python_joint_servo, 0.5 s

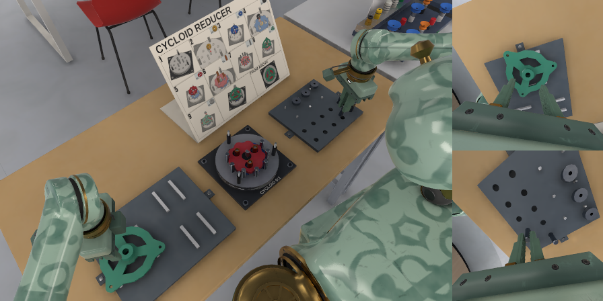R joints 96 61 -89 118 121 -108 9, 443 -276 72, 1 -1 -100, 99 -14 1, 11. L joints 103 93 -88 125 -126 115 66, 357 429 117, 1 1 -100, 96 -29 1, 50. Torso joints 272. Base. Camera 66 308 754, 50 -25 -83, -48 -88 -2
right.servo_j([1.681, 1.063, -1.555, 2.060, 2.110, -1.879, 0.163])
right.gripper.move(0.011)
left.servo_j([1.801, 1.627, -1.532, 2.179, -2.199, 2.013, 1.156])
left.gripper.move(0.050)
torso.move(0.272)
base.move(0.000, 0.000, 0.000)

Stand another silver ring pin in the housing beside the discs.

right.servo_j([1.785, 0.729, -1.587, 1.964, 2.205, -1.905, 0.438])
right.gripper.move(0.008)
base.move(0.000, 0.000, -0.001)
